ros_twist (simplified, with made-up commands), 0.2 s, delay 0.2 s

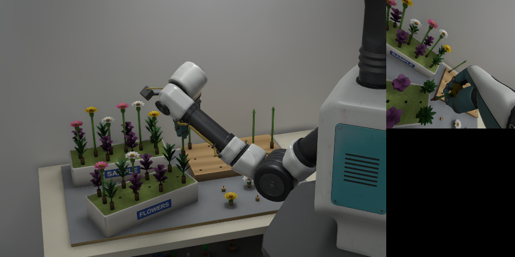R 537 -333 201, -4 -5 -100, 58 -82 2, 0, tips 14 38 123, 24 51 125, 6 50 123, -10 43 56, -22 42 51. Base. Camera -163 1010 989, 40 -80 -46, -90 -44 -2

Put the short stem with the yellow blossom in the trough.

twist: {linear: {x: 0.005, y: 0.012, z: -0.030}, angular: {x: 0.03, y: 0.00, z: 0.06}}
gripper: {position: 0.000}
thumb: {thumb_x: 0.000, thumb_y: 0.000, thumb_z: 0.000}
index: {index_x: 0.000, index_y: 0.000, index_z: 0.000}
middle: {middle_x: 0.000, middle_y: 0.000, middle_z: 0.000}
ring: {ring_x: 0.000, ring_y: 0.000, ring_z: 0.000}
little: {little_x: 0.000, little_y: 0.000, little_z: 0.000}
cmd_vel: {linear: {x: 0.000, y: 0.000}, angular: {z: 0.00}}
